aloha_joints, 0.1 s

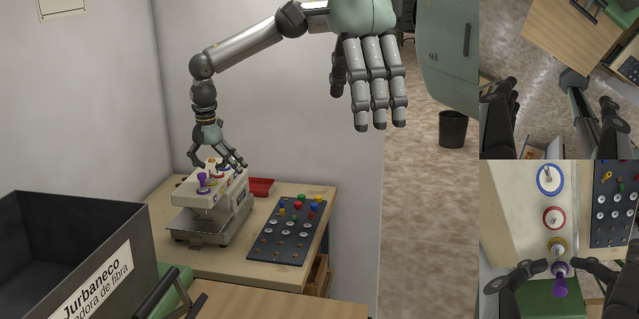R joints 86 49 -111 60 -67 9 -48, 587 -485 224, 0 0 -100, -88 48 0, 31, tips 0 -25 129, 23 102 130, 0 23 131, -23 102 130. L joints -17 140 38 113 -78 47 -128, 443 301 623, 0 0 -100, 0 -100 0, 126, tips 0 76 145, 23 -74 147, 0 -74 147, -23 -74 147. Torso joints 923. Base. Camera 678 895 803, -12 -92 -37, -99 16 -7
[-0.296, 2.437, 0.670, 1.965, -1.367, 0.821, -2.226, 1.00, 0.000, 0.076, 0.145, 0.023, -0.074, 0.147, 0.000, -0.074, 0.147, -0.023, -0.074, 0.147, 1.496, 0.863, -1.941, 1.043, -1.168, 0.166, -0.843, 0.25, 0.000, -0.025, 0.129, 0.023, 0.102, 0.130, 0.000, 0.023, 0.131, -0.023, 0.102, 0.130, 0.923, 0.000, 0.000, 0.000]

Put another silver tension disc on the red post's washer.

[-0.293, 2.438, 0.671, 1.965, -1.370, 0.824, -2.227, 1.00, 0.000, 0.076, 0.145, 0.023, -0.074, 0.147, 0.000, -0.074, 0.147, -0.023, -0.074, 0.147, 1.568, 0.969, -1.945, 1.242, -1.208, 0.117, -0.728, 0.25, 0.000, -0.026, 0.129, 0.023, 0.102, 0.129, 0.000, 0.024, 0.131, -0.023, 0.102, 0.129, 0.922, 0.000, 0.000, 0.000]
